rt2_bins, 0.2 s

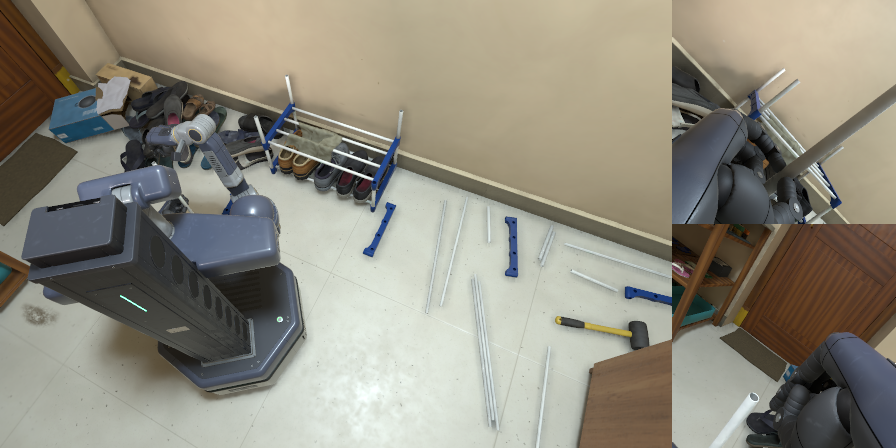R 444 104 593, 10 44 -89, 38 81 45, 0, tips 21 44 81, 17 48 125, 6 44 75, -10 40 67, -22 39 60. L 429 116 292, -23 -97 10, -97 22 -12, 0, tips 19 -37 106, 18 -58 108, 6 -45 63, -10 -43 56, -22 -42 51. Base. Camera -473 -378 1586, 48 -4 -88, -18 -98 -5

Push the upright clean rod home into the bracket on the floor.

0 117 132 136 128 127 121 255 128 128 128 128 128 128 128 128 128 128 128 128 128 128 128 128 128 128 128 128 128 255 127 129 128 128 129 128 128 128 128 128 128 128 128 128 128 128 128 128
